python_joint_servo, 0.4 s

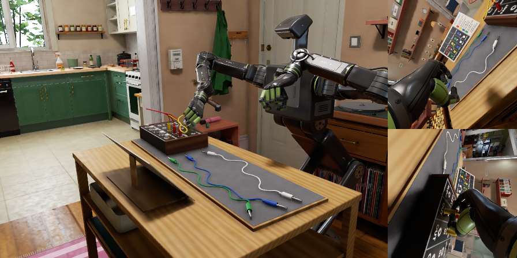R joints 116 46 -127 115 35 -28 21, 554 -133 89, 70 -16 -70, 27 96 4, 1, tips 15 34 106, 18 57 109, 6 45 62, -10 43 56, -22 41 51. L joints 103 63 -72 141 66 -100 58, 394 238 202, 21 27 -94, -97 16 -17, 13, tips 17 -27 107, 17 -67 108, 6 -44 74, -10 -40 66, -21 -39 60. Torso joints 335. Base. Camera 1174 1041 450, -47 -84 -27, -87 50 -3
right.servo_j([2.019, 0.797, -2.213, 2.011, 0.608, -0.485, 0.370])
right.gripper.move(0.001)
right.move_thumb(0.015, 0.034, 0.106)
right.move_index(0.018, 0.057, 0.109)
right.move_middle(0.006, 0.045, 0.062)
right.move_ring(-0.010, 0.043, 0.056)
right.move_little(-0.022, 0.041, 0.051)
left.servo_j([1.794, 1.095, -1.256, 2.453, 1.160, -1.738, 1.005])
left.gripper.move(0.013)
left.move_thumb(0.017, -0.027, 0.107)
left.move_index(0.017, -0.067, 0.108)
left.move_middle(0.006, -0.044, 0.074)
left.move_ring(-0.010, -0.040, 0.066)
left.move_little(-0.021, -0.039, 0.060)
torso.move(0.335)
base.move(0.000, 0.000, 0.000)

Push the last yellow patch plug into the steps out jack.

right.servo_j([2.020, 0.794, -2.216, 2.011, 0.613, -0.489, 0.366])
right.gripper.move(0.000)
right.move_thumb(0.020, 0.053, 0.095)
right.move_index(0.023, 0.037, 0.095)
right.move_little(-0.021, 0.041, 0.051)
left.servo_j([1.772, 1.075, -1.262, 2.414, 1.143, -1.711, 1.007])
left.move_middle(0.006, -0.043, 0.075)
base.move(0.000, 0.000, -0.001)
